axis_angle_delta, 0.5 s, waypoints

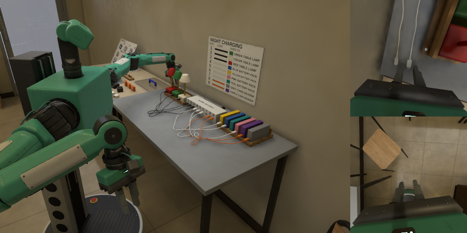R 426 -484 217, 21 -14 -97, -57 -82 0, 25. L 349 948 48, 21 -3 -98, -68 -72 -13, 25. Base. Camera 605 -952 723, -12 88 -45, 99 13 1

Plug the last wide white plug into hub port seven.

right position: 0.0 0.0 0.0
left position: 0.3 -0.3 -3.3; rotation: -0.11 -0.33 0.94 0.5
base: 0.0 0.0 0.0
